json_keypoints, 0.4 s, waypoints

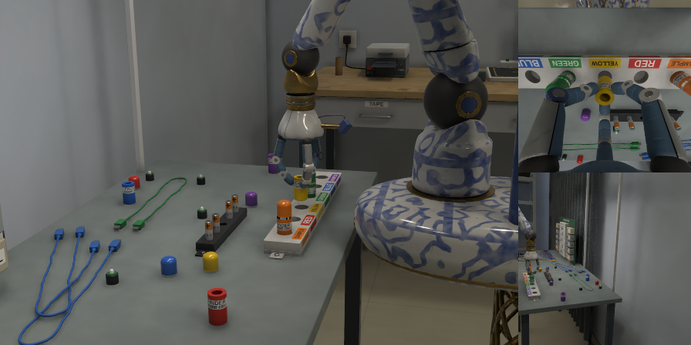R 356 -45 86, 0 -1 -100, 50 87 -1, 22, tips 0 -19 145, 16 10 145, -17 10 145. Base. Camera 61 1266 489, 27 -92 -28, -96 -28 -2
{"arm": {"points": [355.5, -43.7, 206.3, 345.3, -63.0, 86.4, 366.3, -26.3, 86.1], "thumb": [0.0, -18.8, 145.4], "index": [16.5, 9.8, 145.2], "middle": [-16.8, 9.8, 145.1]}, "base": [0.0, 0.0, 0.000]}

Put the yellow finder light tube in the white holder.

{"arm": {"points": [354.1, -44.1, 179.0, 346.6, -57.5, 59.2, 360.3, -33.5, 58.9], "thumb": [0.0, -8.2, 140.3], "index": [1.8, 3.2, 138.1], "middle": [-2.9, 1.7, 138.2]}, "base": [0.0, 0.1, 0.000]}
